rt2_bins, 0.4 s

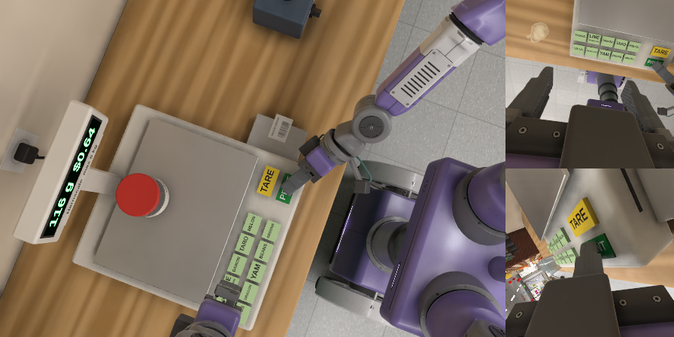R 439 -4 92, 40 68 -61, -30 -53 -79, 0. L 485 238 349, 0 0 -100, 0 -100 0, 94. Camera 488 79 991, 4 -10 -99, -94 -35 0

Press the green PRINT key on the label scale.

0 128 124 139 129 127 126 217 128 128 128 128 128 128 0
